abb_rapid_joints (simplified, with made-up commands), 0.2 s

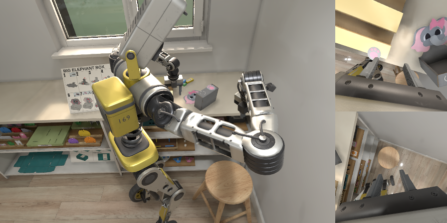R joints 131 73 -121 127 -85 83 52, 372 -289 318, 21 0 -98, 0 -100 0, 46. L joints 85 61 -109 122 -106 73 127, 348 241 130, 0 3 -100, 89 -45 -1, 68. Torso joints 440. Base. Camera -195 -650 923, 36 65 -67, 85 -52 -5
T_ROB_R: MoveAbsJ [131.3,73.1,-120.7,127.4,-84.8,83.1,51.5], v10, fine, tool0;
T_ROB_R: g_MoveTo 46.4;
T_ROB_L: MoveAbsJ [84.8,60.7,-108.5,121.9,-105.5,73.3,127.4], v10, fine, tool0;
T_ROB_L: g_MoveTo 67.9;
Set_torso [439.7];
Set_base [0.0,0.0,0.0];

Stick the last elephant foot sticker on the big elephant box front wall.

T_ROB_L: MoveAbsJ [80.6,67.6,-111.5,128.4,-112.6,69.7,123.5], v300, fine, tool0;
